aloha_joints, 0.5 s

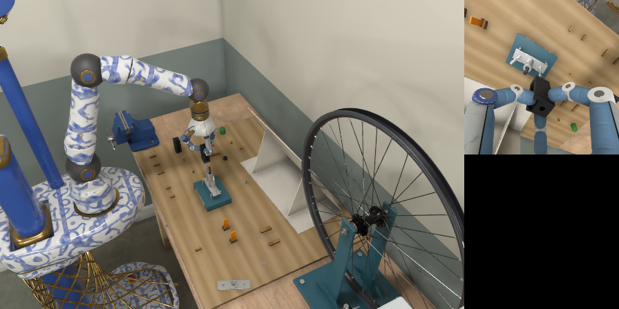R joints -7 12 -18 107 5 62 -103, 461 -58 211, 0 1 -100, 0 100 1, 22, tips 0 -16 130, 18 9 132, -19 9 132. Torso joints 581. Base. Camera 127 -1099 1140, 29 69 -66, 90 -42 -4
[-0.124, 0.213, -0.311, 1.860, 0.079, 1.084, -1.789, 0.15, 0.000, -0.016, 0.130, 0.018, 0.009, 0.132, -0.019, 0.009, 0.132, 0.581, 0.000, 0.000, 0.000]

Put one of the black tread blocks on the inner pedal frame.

[-0.061, 0.287, -0.412, 1.774, 0.124, 1.108, -1.965, 0.05, 0.000, -0.013, 0.128, 0.008, 0.005, 0.127, -0.010, 0.006, 0.126, 0.582, 0.000, 0.000, 0.000]
